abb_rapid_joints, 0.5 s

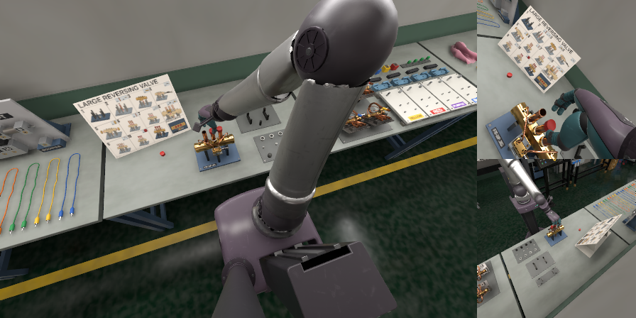R joints 20 18 33 126 20 0 -36, 471 113 230, 4 1 -100, 91 41 4, 38, tips 15 20 124, 24 73 126, 6 73 125, -10 40 66, -21 39 59. Torso joints 812. Base. Camera 2 134 822, 44 -14 -89, -30 -95 0
MoveAbsJ [20.0,18.2,32.8,126.4,19.8,-0.1,-35.7], vmax, fine, tool0;
g_MoveTo 37.8;
Set_thumb [14.7,20.3,124.1];
Set_index [23.6,73.3,125.5];
Set_middle [6.2,73.0,125.2];
Set_ring [-10.2,39.8,65.9];
Set_little [-21.4,39.5,59.1];
Set_torso [812.2];
Set_base [0.0,0.0,0.0];

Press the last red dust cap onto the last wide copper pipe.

MoveAbsJ [-27.5,18.5,-7.0,118.5,16.1,4.7,-14.3], vmax, fine, tool0;
g_MoveTo 37.7;
Set_thumb [14.8,20.1,124.1];
Set_index [23.8,73.3,125.5];
Set_middle [6.2,73.1,125.2];
Set_ring [-10.3,39.7,65.9];
Set_little [-21.0,39.5,59.1];
Set_torso [813.0];
Set_base [0.0,0.2,0.0];
